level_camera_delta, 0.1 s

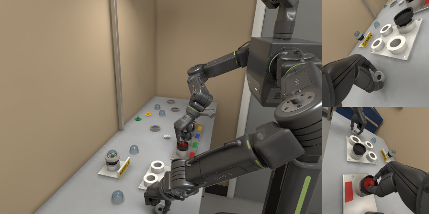R 98 476 812, 0 100 0, -87 0 -49, 7, tips 13 26 104, 13 54 105, 5 38 52, -9 35 47, -18 35 43. L 2 529 507, 0 100 0, 70 0 -72, 15, tips 13 -20 104, 13 -58 105, 5 -37 60, -9 -34 53, -18 -33 48. Base. Camera 547, 0 37 93, 100 -1 0

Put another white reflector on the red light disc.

R488475519500502500504t500496500i500502500m500499505r500500503l500500501 L505476514500500500485t501485496i501514496m500500497r500500498l500500498 B500500500
